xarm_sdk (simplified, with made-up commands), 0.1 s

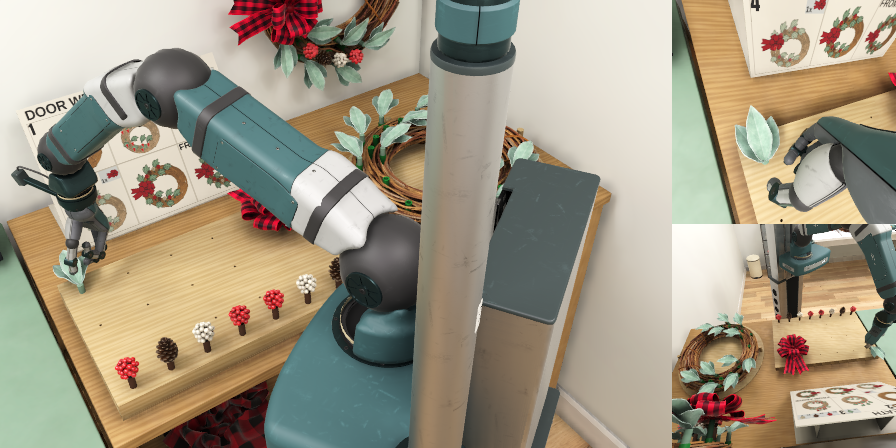R 675 -67 67, 1 60 -80, -2 -80 -60, 4, tips 16 36 122, 17 67 107, 6 43 74. Base. Camera -165 583 940, 34 -69 -64, -91 -42 -3
arm.set_servo_cartesian([675.2, -66.8, 66.5, -143.0, 0.1, -1.5])
arm.set_gripper_position(39)
arm.move_thumb(16.1, 36.0, 121.6)
arm.move_index(17.2, 67.3, 107.4)
arm.move_middle(6.3, 43.4, 74.0)
base.move(0.0, 0.0, 0.0)

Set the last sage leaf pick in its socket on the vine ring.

arm.set_servo_cartesian([674.6, -65.2, 41.7, -143.2, 0.1, -1.5])
arm.set_gripper_position(49)
arm.move_thumb(15.6, 34.0, 123.1)
arm.move_index(17.2, 67.0, 107.8)
arm.move_middle(5.5, 43.4, 74.5)
